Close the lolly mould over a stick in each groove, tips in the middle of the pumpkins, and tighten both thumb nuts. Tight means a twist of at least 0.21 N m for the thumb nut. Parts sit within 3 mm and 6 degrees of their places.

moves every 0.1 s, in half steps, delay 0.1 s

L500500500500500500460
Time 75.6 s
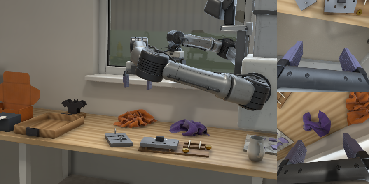C510 R547566766499600500423500564094e623534794 L500572667500600501594500465094e512538587

R496496501 L500500500500500500460
R489490503 L500500500500500500460
R475478508
R460466513 L500500500500500500460
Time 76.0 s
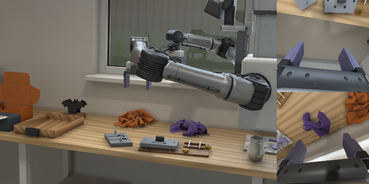C510 R546565767499600500423500564094e622534794 L500572667500600501594500465085e512538587

R450456516 L500500500500500500460
R449454516 L500500500500500500460
R457462514 L500500500500500500463
R470474511
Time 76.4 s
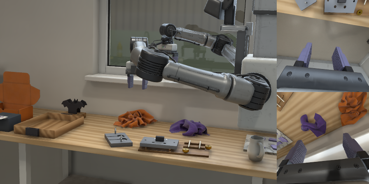C510 R536556770499600500423500564094e614530790 L500572667500600501594500465049e512538587

R484486506
hold
R498500500
hold
hold
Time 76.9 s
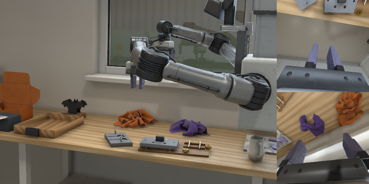C510 R533553771499600500423500564094e611528788 L500572667500600501594500465025e512538587

B505500500
B516500500
B527500500
B529500500
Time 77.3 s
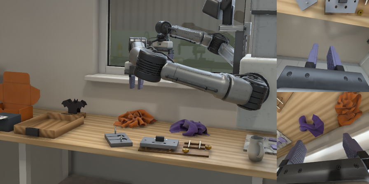C510 R530554772499600500423500564094e608528789 L497573668500600501594500465025e510538587

B518500500
hold
hold
hold
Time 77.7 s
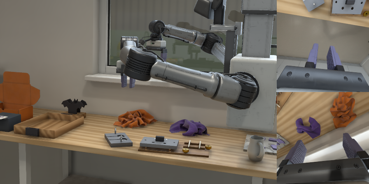C510 R523553774499600500423500564094e600528791 L490572670500600501594500465025e502538590

hold
hold
hold
hold
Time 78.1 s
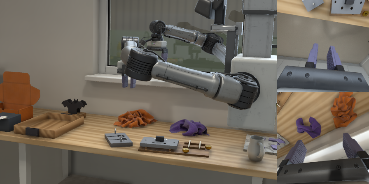C510 R524553774499600500423499564094e601528791 L491572670500600501594500465025e503538590

hold
L513510507507500506500
L527522517515498514500
L550544531527496523500
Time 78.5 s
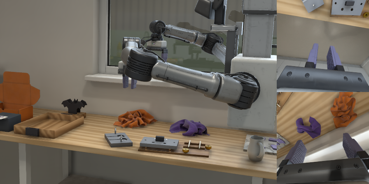C510 R523553774499600500423499564094e601528791 L492574671497600504594504465025e503539589

L570558542536494530500
L585570548537494532500
L590570552536496530500
L594572551529496518500
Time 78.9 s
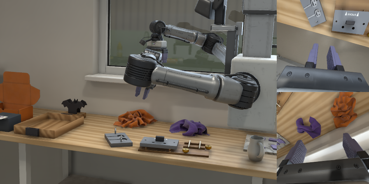C510 R524553774499600500423500564094e601528791 L506586680476594526591531473025e502543587

L597574549523496508500
L597574547515496498500
L599576548511498488500
L599576548507498481500
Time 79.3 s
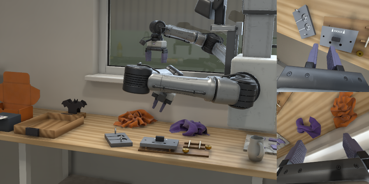C510 R523553774499600500423500564094e601528791 L526601690472588539591538481025e500553598

Re500500500 L602576546506500477500e507568578
L604576547506502468500e513576571
L602576544505502462500
L600574544507502463500
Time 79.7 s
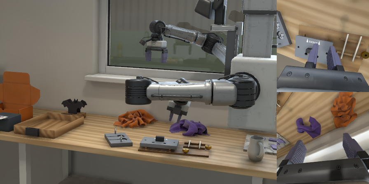C510 R523553774499600500423499564094e601528791 L547616699488590542596521482025e501567614

L593566542510504468500
L572550533510502476500
L544532521508502484500
L520514509506500491500
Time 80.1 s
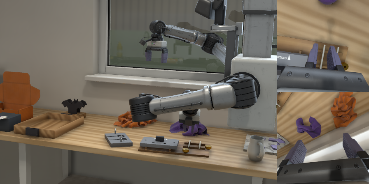C510 R524553774499600500423500564094e601528791 L564628707507587548598502481025e506585623

hold
L500500500
hold
hold
L500516502
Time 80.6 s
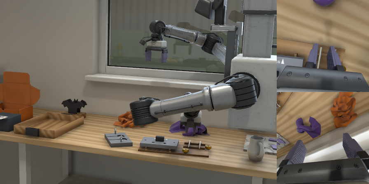C510 R523553774499600500423499564094e601528791 L566630708510586550598500481025e507589624

L499530504
L499538504
L499536504e506514501
L500536502
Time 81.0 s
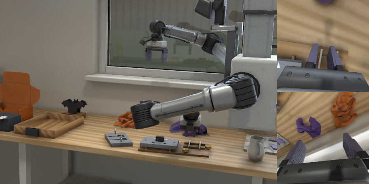C510 R524553774499600500423499564094e601528791 L566635708510586550598500481025e508592623

L500530502500502502500
L500522500
L500514500500500500500
L500508500
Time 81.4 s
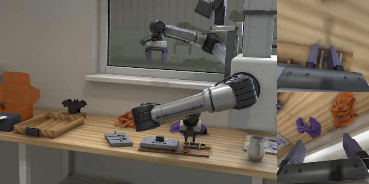C510 R524553774499600500423499564094e601528791 L566641709510587549598500480025e509595623

hold
hold
hold
L500500500500500500474
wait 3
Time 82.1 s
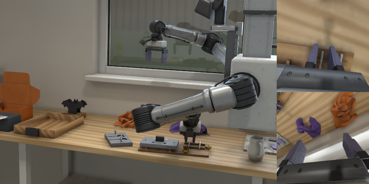C510 R523553774499600500423499564094e601528791 L566642709510586549598500481025e509596623

hold
hold
hold
hold
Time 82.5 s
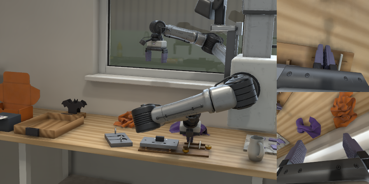C510 R523553774499600500423499564094e601528791 L566642709510586549598500481004e509596623

L500492500
L500478500
L498454501
L496428501500498500500
L480424499500490500500
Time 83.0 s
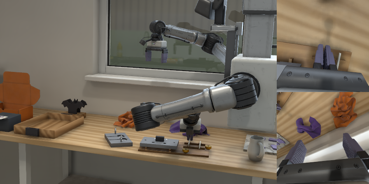C510 R524553774499600500423499564094e601528791 L566637709510586549598500481004e509593623

L451440498500474500500e485460486
L416466497500456500500e485474469
L386484496500440500500e486490457
L370498494500432500500e490502456
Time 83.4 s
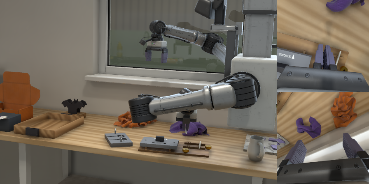C510 R524553774499600500423499564094e601528791 L559625708504586550600500493004e505585621

L362500492500428500500e493502463
L362500492500428502500e495500472
L362500492500426502500e497500481
L364500491500426502500e498498491
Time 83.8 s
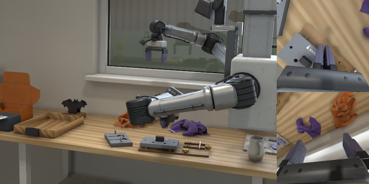C510 R524554774499600500423499564094e601528791 L529624707477587545589500545004e504585613

L365500489500426500500
L363502488500428500500
L365504489500428502500
L365508489500428502500
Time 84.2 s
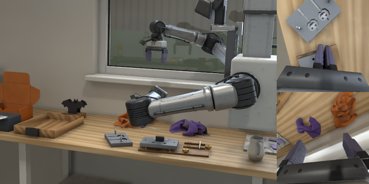C510 R524554774499600500423499564094e601528791 L505624705460587530560500580004e504585612

L367514489501426502500
L371518490500428502500
L377520490500430502500
L395516492500442502500
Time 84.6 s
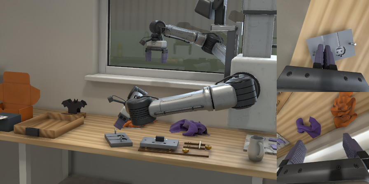C510 R523553774499600500423499564094e601528791 L474627702450587503506500600004e505586620

L427512494501460502500
L459506498500478502500
L484502500500490500500
hold
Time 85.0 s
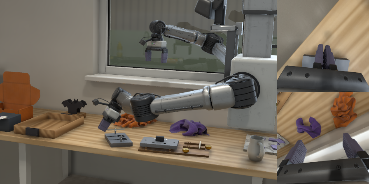C510 R523553774499600500423499564094e601528791 L458630701451586487475500597004e508585630

hold
hold
hold
L500516500
L500532498
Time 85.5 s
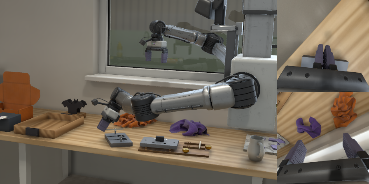C510 R524553774499600500423499564094e601528791 L457630701451586487474500597004e508585631

L500542498
L502538499
L500536498
L500532500
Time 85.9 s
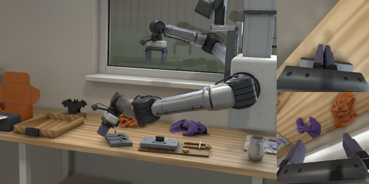C510 R524553774499600500423499564094e601528791 L457637700452586487474500597004e510588631

L500524500
L500516500
L498508500
hold
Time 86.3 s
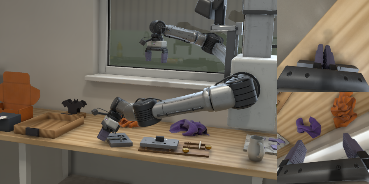C510 R524553774499600500423499564094e601528791 L457642700451586487474500597004e511591632

hold
L500500500500500500521
hold
hold
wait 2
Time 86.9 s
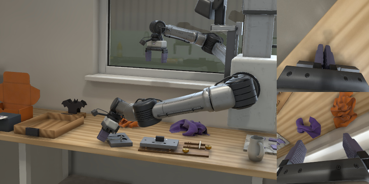C510 R524553774499600500423499564094e601528791 L457642700451586487474500597006e511591632

hold
hold
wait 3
L500484500
L502466500
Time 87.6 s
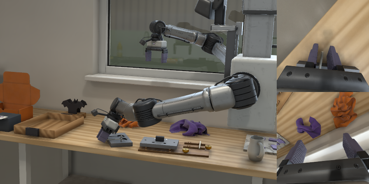C510 R523553774499600500423499564094e601528791 L457642700451586487474500597025e511591632

L502438500
L508422500502504499500
L530428505510518494500
L560452507517534488500
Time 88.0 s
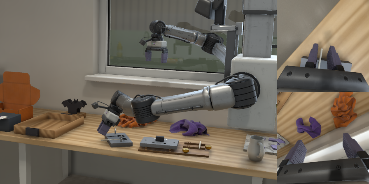C510 R524553774499600500423499564094e601528791 L458631701451587488475499597025e508586629

L595476509524550487500
L621492512525564490500
L633502513523570498500
L635502511517568504500
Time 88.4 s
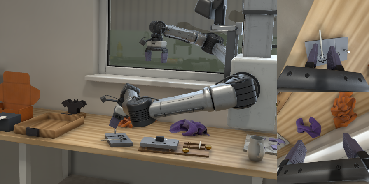C510 R523553774499600500423499564094e601528791 L471624702457590511500488599025e504588614

L636502509506566508500e499510465
L634502507495564511500
L634504507488562514500
L637504506486560515500
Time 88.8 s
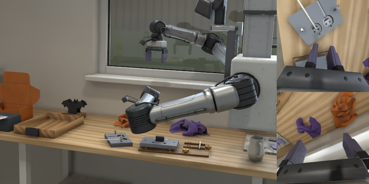C510 R524554774499600500423500564094e601528791 L502624704467586538550482585025e504590606

L637502506486560515500
L635502505486560513500e501482544
L635506505485562511500
L635508505485562509500
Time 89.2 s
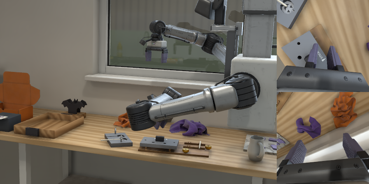C510 R524553774499600500423500564094e601528791 L526624705473587542579495561025e504589612

L637514504489564503500
L637518504492564498500
L633520503499564496500e520510552
L625518505505560495500
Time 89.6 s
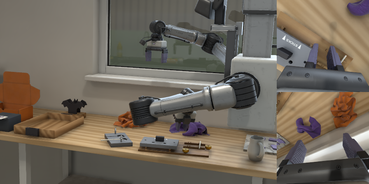C510 R524553774499600500423500564094e601528791 L557627705490590543599503516025e507588624

L596512504507546496500
L562508501507530496500
L529502501505514497500
L508502500502504499500
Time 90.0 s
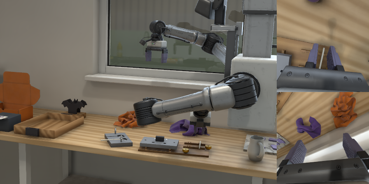C510 R524553774499600500423500564094e601528791 L577630706508588547599501483025e511591632

hold
hold
hold
L500514500
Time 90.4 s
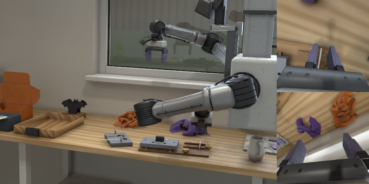C510 R524553774499600500423499564094e601528791 L578630706509587548598500481025e511592632

L500528502
L500538500
L500536500
L500536500
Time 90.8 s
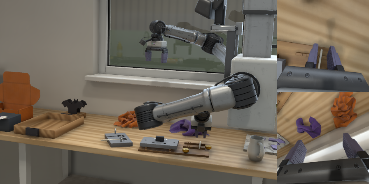C510 R524553774499600500423499564094e601528791 L578634706509587548598500481025e512595631

L500530502
L500522500
L500514500
L500508500
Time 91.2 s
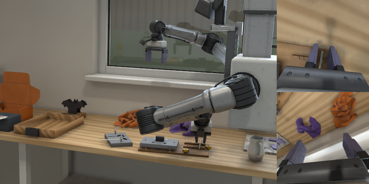C510 R524553774499600500423499564094e601528791 L578641706509587548598500481025e513599630

hold
L500500500
hold
hold
L500500500500500500474
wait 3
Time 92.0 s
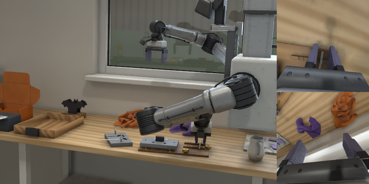C510 R523553774499600500423499564094e601528791 L578642706509587548598500481025e513600629

hold
hold
hold
hold
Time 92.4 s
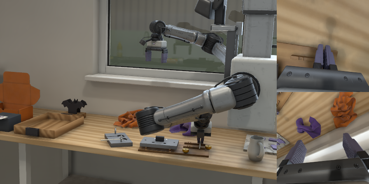C510 R523553774499600500423499564094e601528791 L578642706509587548598500481004e513600629

L500494500
L500486500
L500472500e492478506
L500454500e489466510
L500442500e489462512
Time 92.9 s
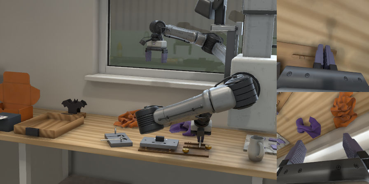C510 R524553774499600500423499564094e601528791 L578640706509587548598500481004e513598630

L500438500e487462509
L500448500
L500462500
L500480500
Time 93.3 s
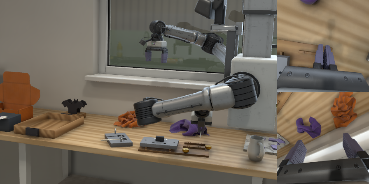C510 R524554774499600500423499564094e601528791 L578628706509587548598500481004e511590632

L500492500
hold
hold
B501500500
B509500500
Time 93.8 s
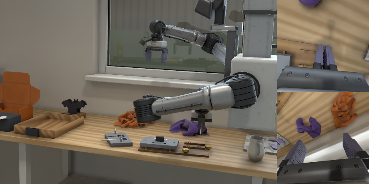C510 R524553774499600500423499564094e601528791 L578625706509587548598500481004e510589633

B520500500
B528500500
B525500500
hold
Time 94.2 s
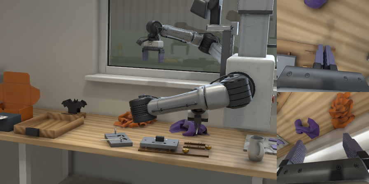C510 R519554775499600500423500564094e595528793 L574625708509587548598500481004e504589635

hold
hold
hold
hold
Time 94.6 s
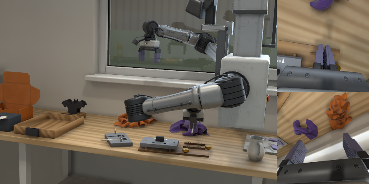C510 R515554777499600500423500564094e592528794 L569625709509587548598500481004e501589636

hold
hold
L483500502500492500500
L458498504500480500500
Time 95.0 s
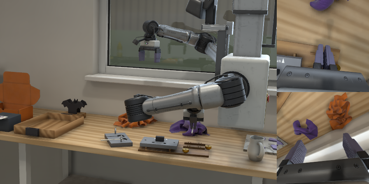C510 R514553777499600500423500564094e592528794 L569625709509587548598500481004e501589636

L422498505500462500500
L393500506500446500500
L373502505500438500500e484500450
L367500506500434500500e486496457
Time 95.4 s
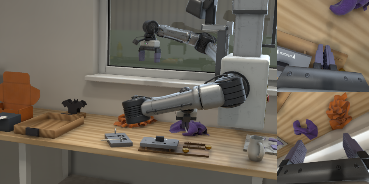C510 R514553777499600500423499564094e592528794 L555625710498587549600500505004e499589630

L362500507500432502500e489494468
L364500507500432502500e493498478
L365500505500432502500e496498484
L367498504500432500500e498496493
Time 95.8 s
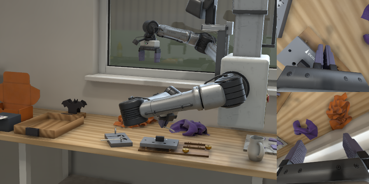C510 R514554777499600500423499564094e592528794 L527625712476587542587500550004e497589622

L367500504500434500500
L367500504501434502500
L367502504501432502500
L369506504500432502500
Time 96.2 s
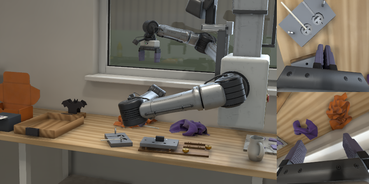C510 R514553777499600500423499564094e592528794 L500625712459587526554500584004e497588622

L369512504500434500500
L371514503500434500500
L375518504500434502500
L386518504500440502500
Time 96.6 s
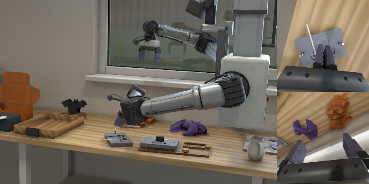C510 R514553777499600500423499564094e592528794 L477627713452588507515500599004e498588629

L415514503501454502500
L444508502501470502500
L475504502500486502500
hold
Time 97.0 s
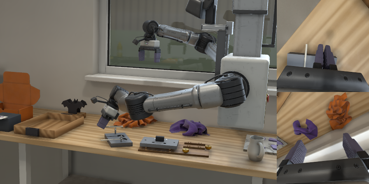C510 R514553777499600500423499564094e592528794 L455630713453587488475500597004e503586641

hold
L500500500
hold
hold
L500514502
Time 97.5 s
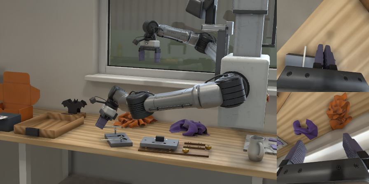C510 R514553777499600500423499564094e592528794 L454630713452587487473500596004e503585642

L500530502
L500540500
L500538500
L500536500
